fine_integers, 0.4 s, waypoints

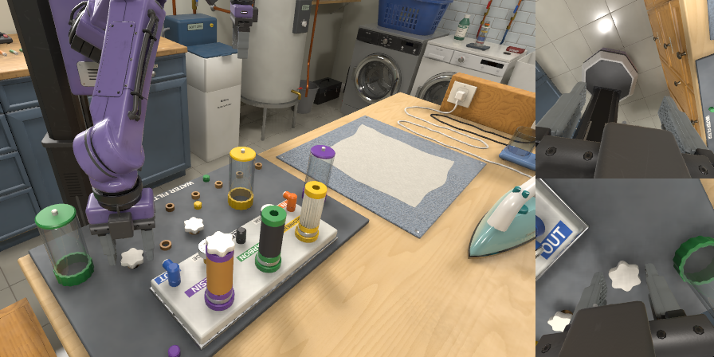R 141 -657 42, 0 0 -100, -100 -4 0, 51. L 417 -75 247, 0 0 -100, 0 -100 0, 94. Base. Camera 244 -1114 509, 23 79 -56, 97 -22 8
14081,-65715,4170,-22691,21708,17,5056,41683,-7503,24707,31415,19,-17,9400,0,0,0

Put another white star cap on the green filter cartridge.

14095,-65739,3783,-22680,21727,-14,3456,41687,-7483,24718,31411,21,-17,9400,1,1,0
